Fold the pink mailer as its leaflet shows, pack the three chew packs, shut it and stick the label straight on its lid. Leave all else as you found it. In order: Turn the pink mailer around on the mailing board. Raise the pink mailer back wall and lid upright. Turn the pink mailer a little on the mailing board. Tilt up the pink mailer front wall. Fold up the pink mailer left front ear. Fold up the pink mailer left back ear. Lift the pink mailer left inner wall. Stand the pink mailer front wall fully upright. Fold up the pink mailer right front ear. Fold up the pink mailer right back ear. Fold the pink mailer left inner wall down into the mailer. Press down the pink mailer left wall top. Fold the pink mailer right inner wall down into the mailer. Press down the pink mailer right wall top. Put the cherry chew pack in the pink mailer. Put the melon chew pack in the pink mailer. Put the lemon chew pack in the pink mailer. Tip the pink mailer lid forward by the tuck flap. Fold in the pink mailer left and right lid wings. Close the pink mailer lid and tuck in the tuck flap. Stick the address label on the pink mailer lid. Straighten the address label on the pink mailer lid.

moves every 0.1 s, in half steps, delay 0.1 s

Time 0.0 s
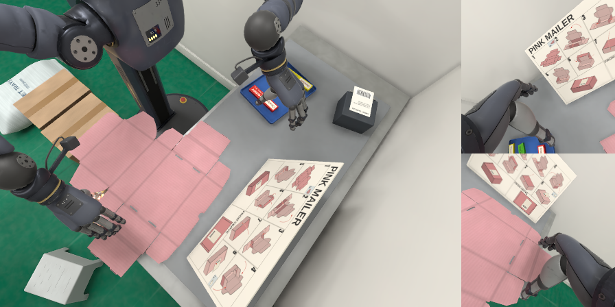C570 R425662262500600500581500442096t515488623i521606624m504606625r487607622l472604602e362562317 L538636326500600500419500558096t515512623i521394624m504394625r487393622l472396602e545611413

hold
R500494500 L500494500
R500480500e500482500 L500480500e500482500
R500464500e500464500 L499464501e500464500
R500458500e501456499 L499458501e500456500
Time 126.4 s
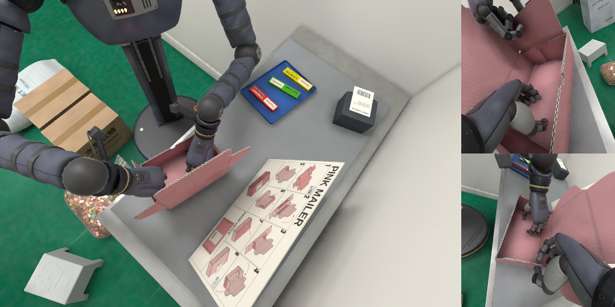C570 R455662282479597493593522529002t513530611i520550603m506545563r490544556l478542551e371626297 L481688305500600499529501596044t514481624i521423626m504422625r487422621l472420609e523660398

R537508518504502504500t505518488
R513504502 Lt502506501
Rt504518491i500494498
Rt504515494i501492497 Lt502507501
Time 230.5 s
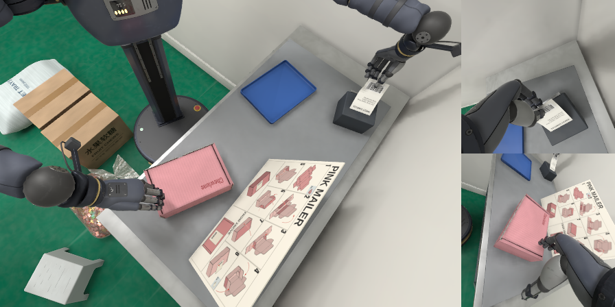C570 R446660269495599486597508524096t515488623i521606624m504606625r487607622l472603603e356584293 L632651370486591461468458415000t515460624i521449625m504449625r488453622l473451609e567603417

L491454481
L492462485
L496480493
L500496497
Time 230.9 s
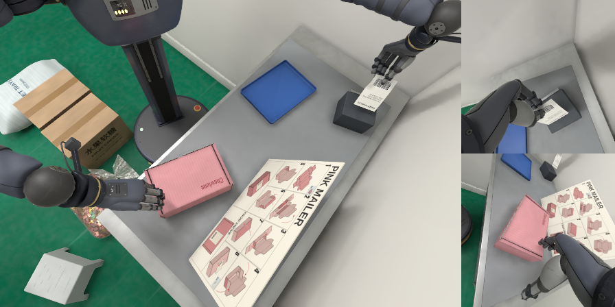C570 R446660269495599486597508524096t515488623i521606624m504606625r487607622l472603603e356584293 L630643367486591461468458415000t515460624i521449625m504449625r488453622l473451609e567601415

hold
hold
hold
hold
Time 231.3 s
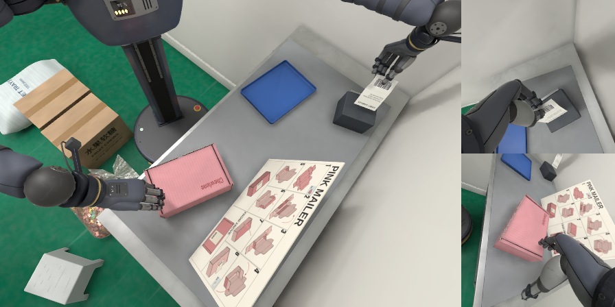C570 R446660269495599486597508524096t515488623i521606624m504606625r487607622l472603603e356584293 L631644367485591461468458415000t515460624i521449625m504449625r488453622l473451609e567601415

L497500500
hold
hold
hold
hold
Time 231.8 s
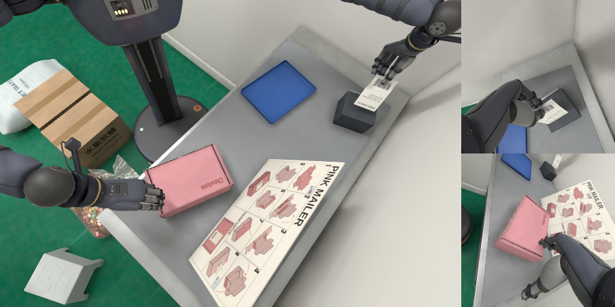C570 R446660269495599486597508524096t515488623i521606624m504606625r487607622l472603603e356584293 L630644366485591461468458415000t515460624i521449625m504449625r488453622l473451609e567601415

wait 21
L462496499496500498500e503502548
L424494495492500497500
L405492498492506497500
L404490497492518497500
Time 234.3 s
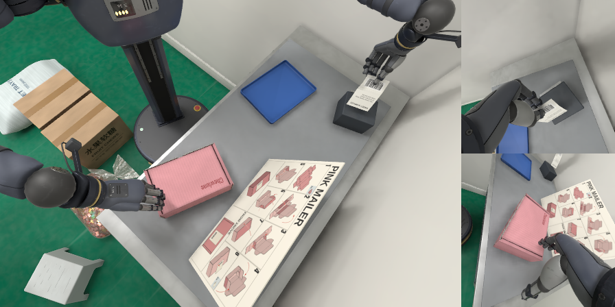C570 R446660270495599486597509524096t515488623i521606624m504606625r487607622l472603603e356584293 L618643366487589457466455417000t515460624i521449625m504449625r488453622l473451609e567602428

L414492493493534495500
L428494491496552496500
L438496493496562496500
L441494494496564493500
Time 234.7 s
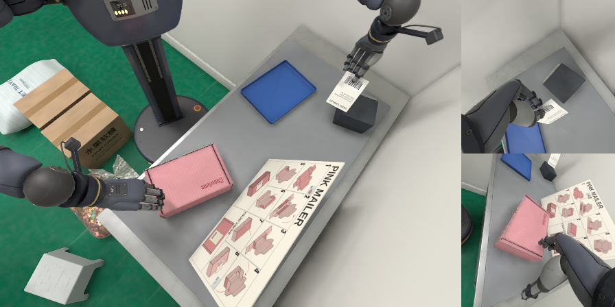C570 R446660269495599486597508524096t515488623i521606624m504606625r487607622l472603603e356584293 L601642364477589460439455435000t515460624i521449625m504449625r488453622l473451609e565599441

L441494494498564491500
L440494492498564491500
L438494491498564491500
L438494491498562489500
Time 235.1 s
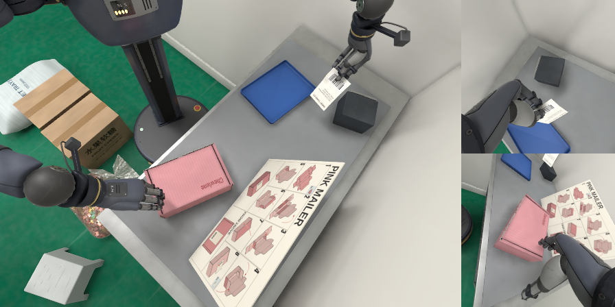C570 R446660270495599486597508524096t515488623i521606624m504606625r487607622l472603603e356584293 L588640363467590472413459472000t515460624i521449625m504449625r488453622l473451609e564595448

L438492491498562489500i499505498m500505497
L438494493498562489500
L437494492499562487500
L437494489499562487500
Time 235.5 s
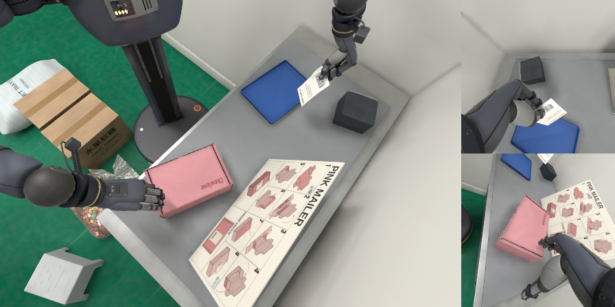C570 R446660270495599486597508524096t515488623i521606624m504606625r487607622l472603603e356584293 L575639362466593487406468515000t515460624i521449625m504450625r488453622l473451609e562591453

L437494486499562487500
L436494488500562484500
L436496488501562483500
L436496485501560483500
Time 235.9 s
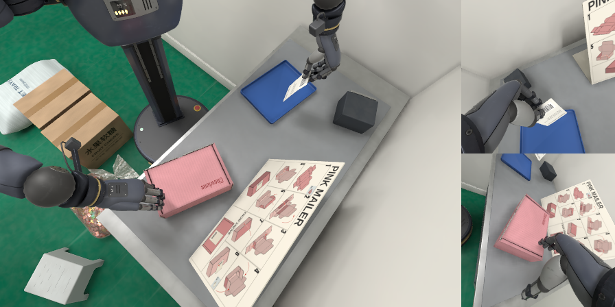C570 R446660269495599486597508524096t515488623i521606624m504606625r487607622l472603603e356584293 L561638360475597502420478556000t515460624i521449625m504450625r488453622l473451609e562590454

L436498479501560483500
L438498478501560483500
L436498476501560483500
L436500476503560482500e512524465
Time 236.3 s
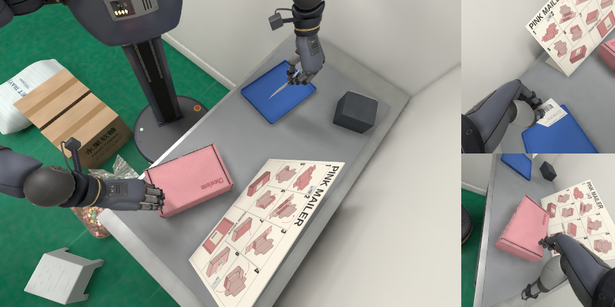C570 R446660269495599486597508524096t515488623i521606624m504606625r487607622l472603603e356584293 L550638356489599510445485582000t515460624i521449625m504450625r488453622l473451609e563593450

L438500475504560480500e513526454
L438500472504560480500e512528444
L440502468503560479500
L441504467503560479500
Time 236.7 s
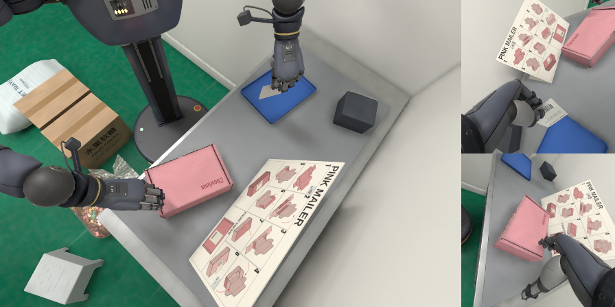C570 R446660269495599486597508524096t515488623i521606624m504606625r487607622l472603603e356584293 L536638349512598513490488599000t515460624i521449625m504450625r488453622l473451609e566601437

L442504468503560479500t500490497m500503499
L444504467504558478500
L445504465504558478500
L446506463503558476500
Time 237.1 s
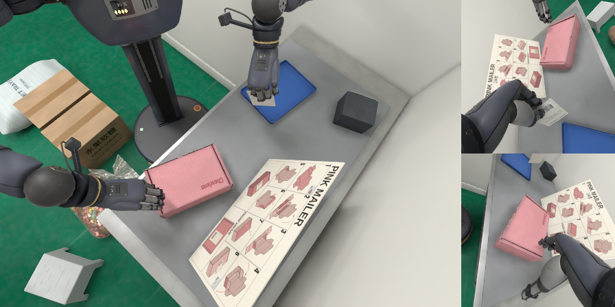C570 R446660270495599486597509524096t515488623i521606624m504606625r487607622l472603603e356584293 L525639342532594506531484594000t515460624i521448626m503449625r488453622l473451609e566608421

L448508463504558475500
L450508462506558473500
L450506462506558473500
L448506463506558473500e482502422
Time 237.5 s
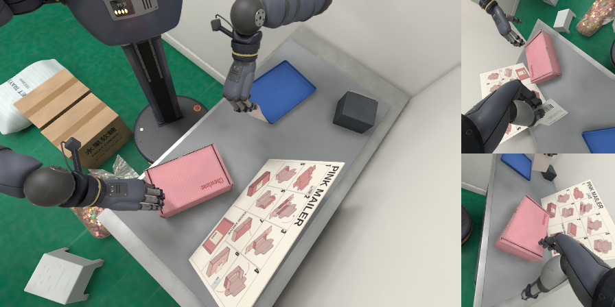C570 R446660269495599486597509524096t515488623i521606624m504606625r487607622l472603603e356584293 L514640333550586492563471572000t515460624i521448626m503449625r488453622l473451609e564611404

L451508463506556473500e479496425
L453508464506556473500
L453508464506556471500
L453508464506556471500
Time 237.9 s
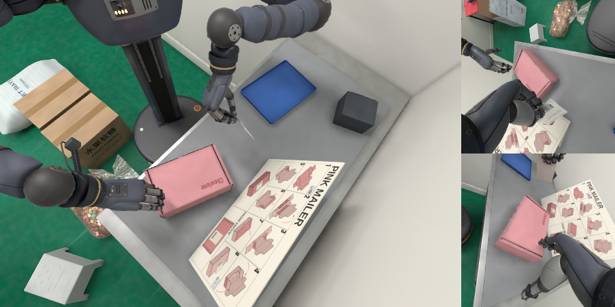C570 R446660269495599486597509524096t515488623i521606624m504606625r487607622l472603603e356584293 L504641324559576472579453540000t515460624i521448626m503449625r488453622l473451609e558611388

L453508464506556471500t500491497m501505498
L454508463508556469500
L454508463509554468500
L454506463508554469500
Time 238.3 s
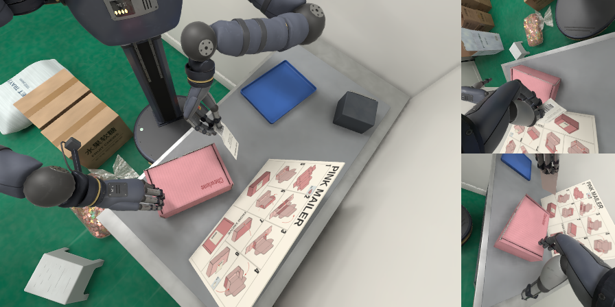C570 R446660269495599486597509524096t515488623i521606624m504606625r487607622l472603603e356584293 L494643316560564451574433504000t515460624i521448626m504450626r488453622l473451609e551608373

L455506465508554469500
L457508463509554468500
L457508463511554467500
L457510463509554465500
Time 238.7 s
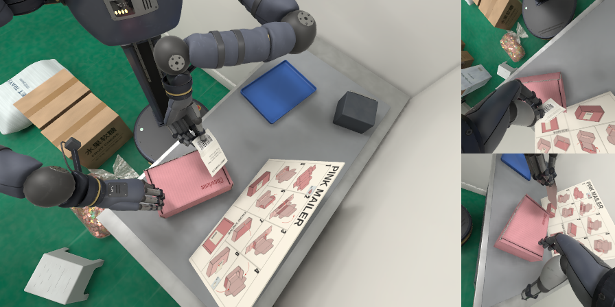C570 R446660269495599486597509524096t515488623i521606624m504606625r487607622l472603603e356584293 L485644307551554433552419473000t515460624i521448626m504450626r488453622l473451609e541603362

L456512459509550468500
L453514453510544472500
L455532449508530482500
L462556445503514492500
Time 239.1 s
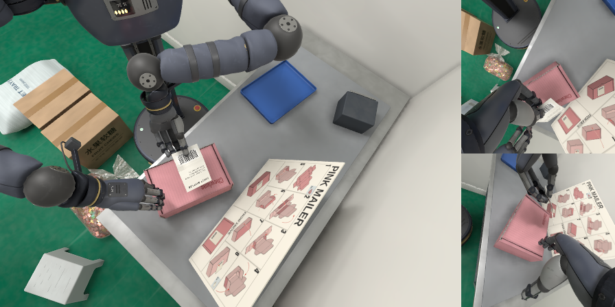C570 R446660269495599486597508524096t515488623i521606624m504606625r487607622l472603603e356584293 L475648296538550422523414455000t515460624i521448626m504450626r488453622l473451609e530601352

L475560463
L485542495
L490528516
L493526522
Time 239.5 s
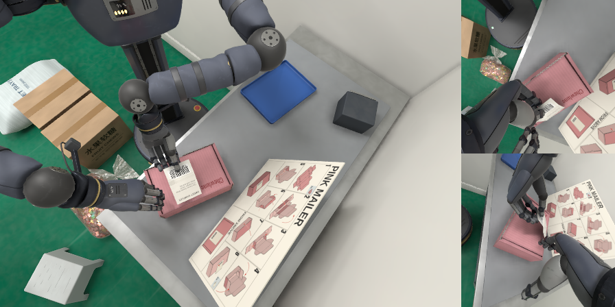C570 R446660269495599486597508524096t515488623i521606624m504606625r487607622l472603603e356584293 L470658293538550422521413455000t515460624i521448626m504450626r488453622l473451609e525606350

L495528518
L493528514
L494530511
L495532510
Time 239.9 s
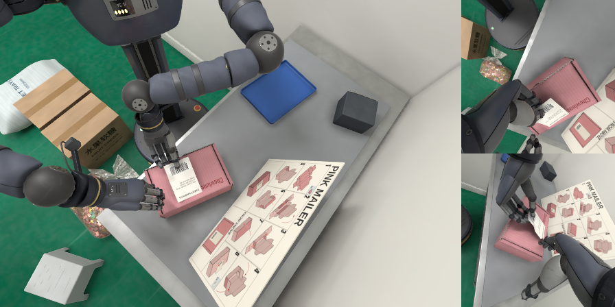C570 R446660269495599486597508524096t515488623i521606624m504606625r487607622l472603603e356584293 L469664296538550422522413455000t515460624i521448626m504450626r488453622l473451609e524609351

L497524508
hold
hold
hold
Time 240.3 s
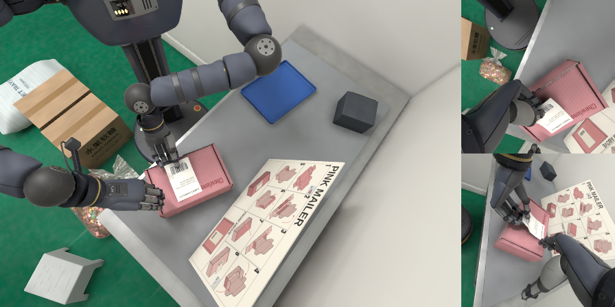C570 R446660269495599486597508524096t515488623i521606624m504606625r487607622l472603603e356584293 L468667297538550422522413455000t515460624i521448626m504450626r488453622l473451609e524611351

hold
hold
L503498500
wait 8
L500500500
hold
hold
hold
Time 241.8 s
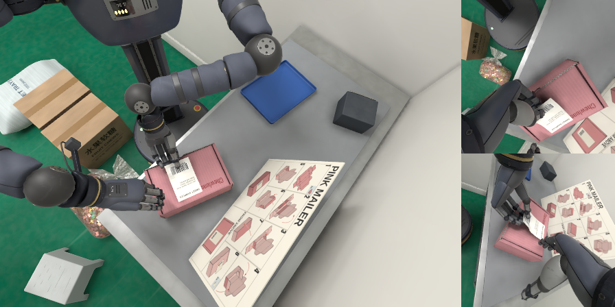C570 R446660269495599486597508524096t515488623i521606624m504606625r487607622l472603603e356584293 L469667297538550422522413455000t515460624i521448626m504450626r488453622l473451609e524611351

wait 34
R541510522e535494488 L501500499500502500500
R578520543e569488479 L503500497500504500500
R582534545 L506500495500506500500
R562540534 L507500496500506500500
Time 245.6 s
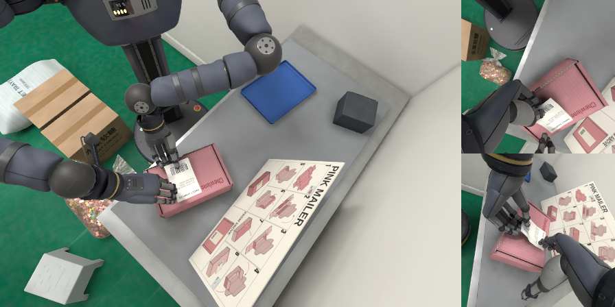C570 R456663275495599486597508524096t515488623i521606624m504606625r487607622l472603603e363583291 L469667297536550421521413454000t515460624i521448626m504450626r488453622l473451609e525611351

R530536519
R504528507
R493524501 L496500498
R493526501 Li500505498m500505496
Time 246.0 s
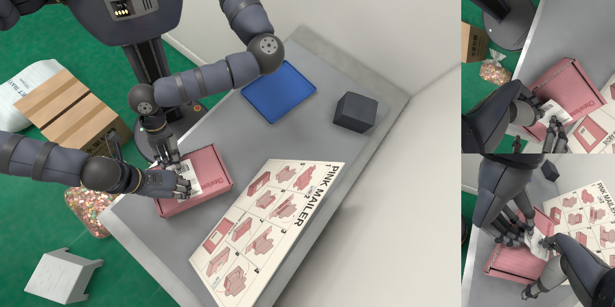C570 R462669278496599486597508524096t515488623i521607624m504607625r487607622l472603603e371585289 L470667296535550421520413454000t515460624i521449625m504449626r488453622l473451609e525611352

hold
R494522500
R494522500i501498501m501499501
hold
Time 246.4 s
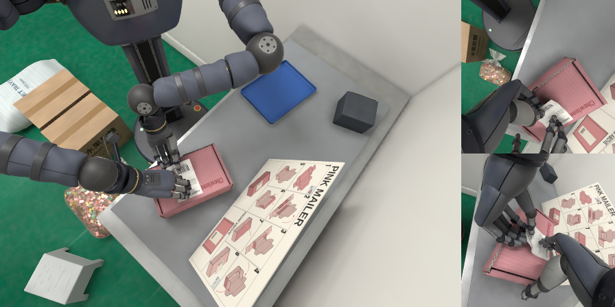C570 R462670278499599486597505524096t515488623i520607624m504607624r487607622l472603603e370587289 L470667296535550421520413454000t515460624i521449625m503449625r488453622l473451609e525611351

hold
R496520501i501497501m501498502 L499496499t499492497i500504499m501505498
L500494497t500496499i500502500m501502499
L500492497t500501500i500499500m500499500
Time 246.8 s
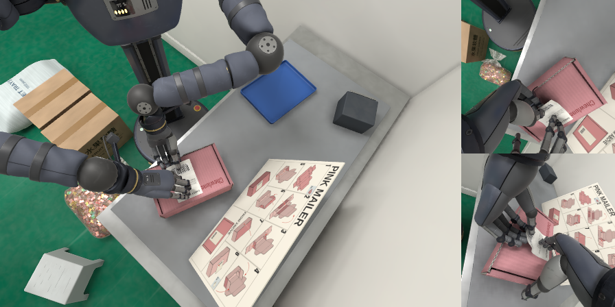C570 R462670278499599486597504524096t515488623i521607624m504607625r487607622l472603603e369587289 L470667296535550421520413454000t515460624i521448626m504448625r488453622l473451609e525610351

L502494496t500502500i500498500m499498500r500498500l500498500
L502496496t500503499i500495500m499497499r500496500l500496500
Ri502497501 L500496497t500503500i500495500m500496500r500495500l499495500
L497496505t500507500i500488499m500491500r500488500l499488500
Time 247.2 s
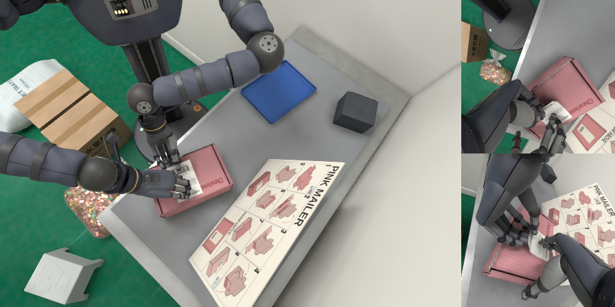C570 R462670278499599486597504524096t515488623i521606624m504606625r487607622l472603603e369587289 L470666296535550421520413454001t515463624i521448626m503446625r488450621l473448609e525610351

Rm501499502 L493498514t500505500i500487498m501492500l500489500
Ri501496501 L490500519t500503500i500489497r500491500l501493500
L487500530i500493496l501495500
L478496551i500497498
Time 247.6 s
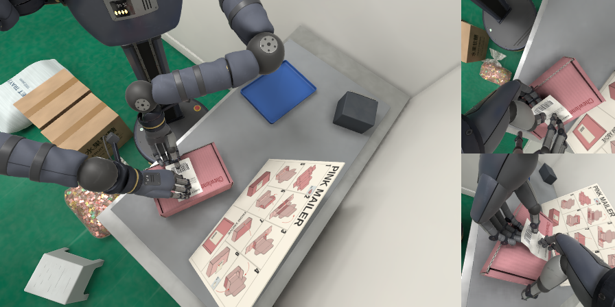C570 R462669279500599486597504524096t515488623i522605624m507606625r487607622l472603603e369587289 L469665298535549420520413455019t515469624i521433624m504436627r488438621l473437609e525610351

Ri500497501 L476492572i500503501r500499500
R493522495499502511500i499502500 L491482577i500505502m500503497
R493522495 L515476575i500505502
Ri499503499m496496502 L542472562m500501499
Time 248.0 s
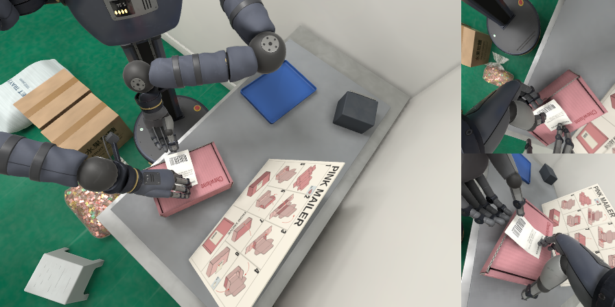C570 R462670279499599486597504524096t515488623i521605625m506610625r487607622l472603603e369587289 L467662313534550420520413454016t515468624i521436625m504438624r488437621l473435609e529610353

Rm496494502 L554472551m500500501
Rm496493502 L557472549
L551476546
Rm497493502 L531486526
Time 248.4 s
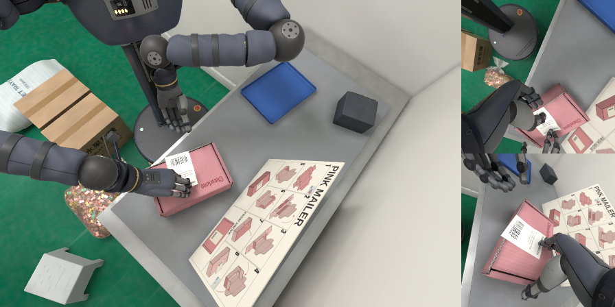C570 R462670279499599486597504524096t515488623i521603625m504609625r487607622l472603603e369587289 L478656325534550420520413454016t515469624i521437625m504438625r488437621l473435609e540607361

Ri501503499 L512494505
Ri501504498m498493502
hold
Ri501504498m499493502
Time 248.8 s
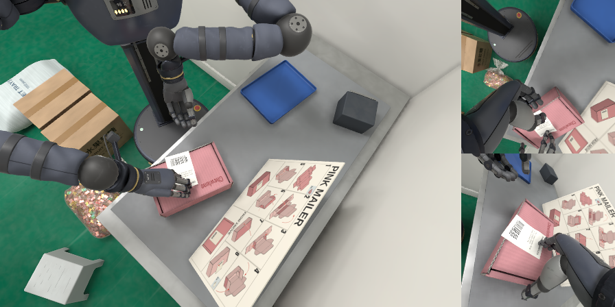C570 R462670279499599486597504524096t515488623i521604625m503608625r487607622l472603603e370587289 L479655326535550420520413454016t515469624i521437625m504438625r488437621l473435609e541606362

Rm499493503
Ri500505498m499492503 L502504496
L502506493
Ri500506498
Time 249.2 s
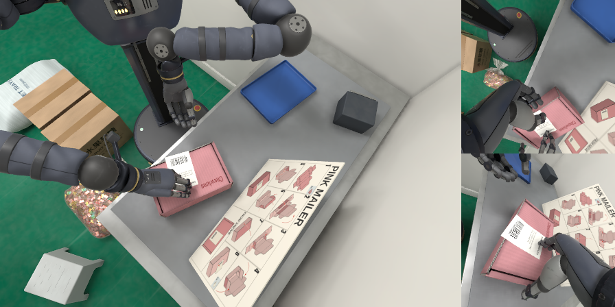C570 R462670279499599486597504524096t515488623i521604625m503607625r487607622l472603603e370587289 L480655326535550421520413454016t515469624i521437625m504438625r488437621l473435609e541606362

L502502493
hold
Ri500499500m500492502
Ri500497501
Rm500491502
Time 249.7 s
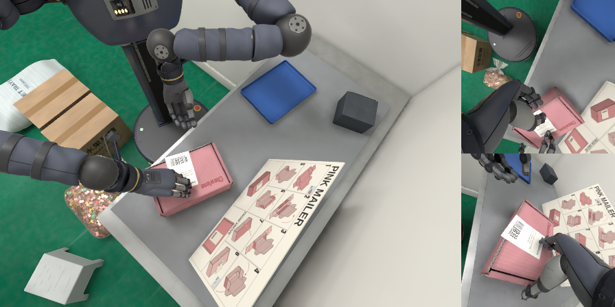C570 R462670279499599486597504524096t515488623i521607624m504607625r487607622l472603603e370587289 L480655326535550421520413454016t515469624i521437625m504438625r488437621l473435609e541606362

hold
Rm500491503
hold
hold
hold
hold
hold
hold
hold
hold
hold
hold
hold
hold
Rm500490502
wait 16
Rm499491503
hold
hold
hold
hold
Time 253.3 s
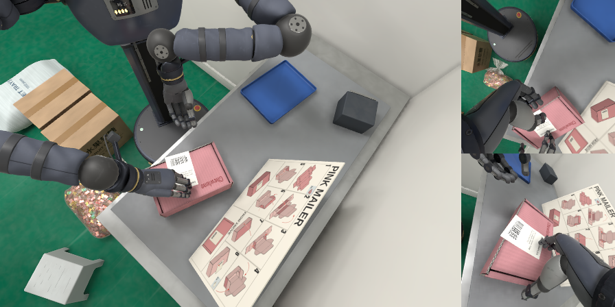C570 R463670279499599486597504524096t515488623i521606624m504606625r487607622l472603603e370587289 L480655326535550421520413454016t515469624i521437625m504438625r488437621l473435609e541606362

hold
Rm500490502
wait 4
R483498493 L474516477510498505500t500507500i500493500m500493500r500493500l500493500
R474480491502500509500 L450530459519498510500
R460484488506498495500 L438536451523498511500
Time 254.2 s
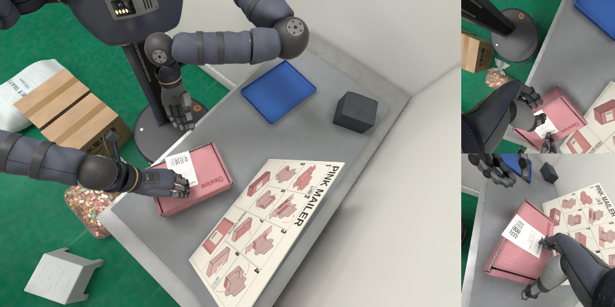C570 R460668278497599487597507524096t515488623i521606624m504599627r487607622l472603603e368586289 L475659322534556424523417449025t515473624i521432625m504433625r488432621l473430609e537608359

R447496488510494481500m500504499e427532520 L438536454523496511500
R441508491513492472500m500508498 L445540456522496510500
R445512490515492468500m500508498 L458544452522498510500
R451524490515492471500 L483540448519498510500
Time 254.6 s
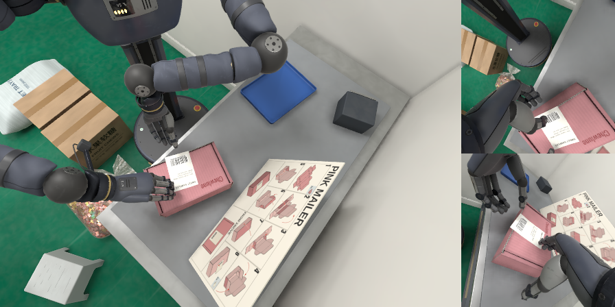C570 R449668277515599496595486529096t515488623i521606624m504604626r487607622l472603603e351596295 L463668312531571436530429436030t515475624i521430625m504431625r488430621l473428609e525613352

R461530489511494477500 L505532448516498510500
R478528493507496486500 L512518460
R493522498 L511506477503500503500
R500518500
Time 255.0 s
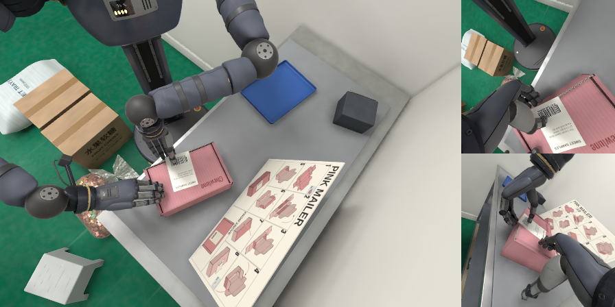C570 R444674275527596502592474530096t515488623i521606624m504606625r487607622l472603603e346605299 L464672303528577443534436431030t515475624i521430625m504431625r488430621l473428609e523614351

R501516501 L501498499
R500514503499500501500
hold
Rm501499501
